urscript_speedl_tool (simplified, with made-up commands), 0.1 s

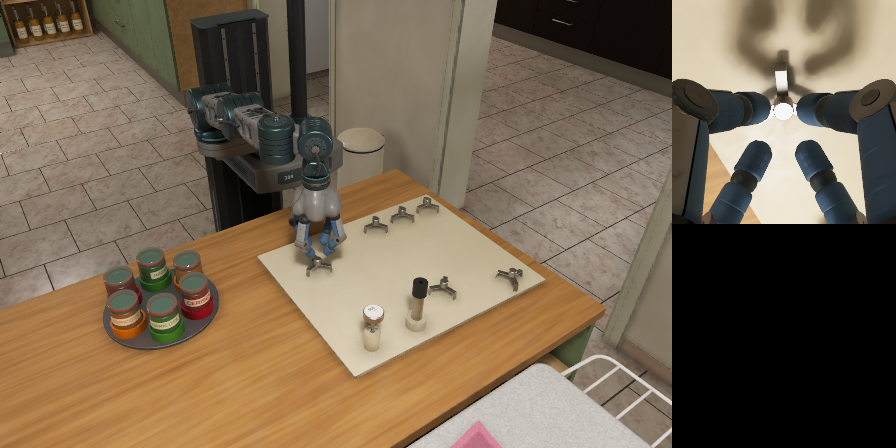R -38 764 986, 0 100 0, 85 0 -53, 33, tips 0 -26 157, 25 0 157, 0 26 157, -26 0 157. Base. Camera 847, 0 58 81, 100 0 0

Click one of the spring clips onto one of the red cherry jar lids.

speedl(in_tool([-0.001, 0.007, 0.098, 0.00, 0.00, 0.00]), a=5)
rq_move(214)
set_thumb([0.000, 0.062, -0.001])
set_index([-0.054, 0.000, -0.001])
set_middle([0.000, -0.054, 0.000])
set_ring([0.061, 0.000, 0.003])
set_base([0.000, 0.000, 0.00])
